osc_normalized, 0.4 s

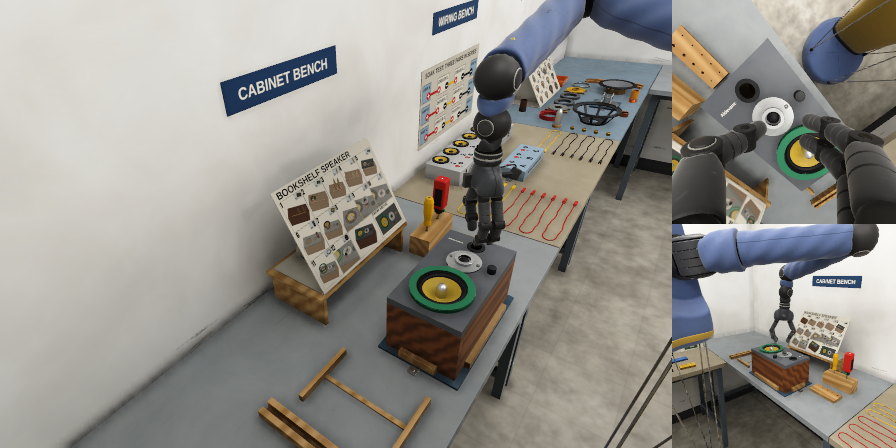R 532 -263 285, -3 7 -100, -55 83 7, 45, tips 0 -35 177, 15 33 178, -15 32 178. Base. Camera 437 629 890, 40 -73 -56, -90 -44 -6

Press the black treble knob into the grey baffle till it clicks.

[0.068, -0.017, 0.086, 0.000, 0.000, 0.000, 0.41, 0.000, 0.000, 0.000, 0.000, 0.000, 0.000, 0.000, 0.000, 0.000, 0.000, 0.000, 0.000]
